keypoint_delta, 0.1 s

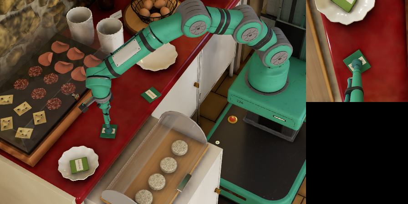R -256 1600 1182, 0 100 0, -85 0 53, 0. Camera 1605, -4 77 64, 100 5 0

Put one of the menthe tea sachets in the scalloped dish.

R501479503
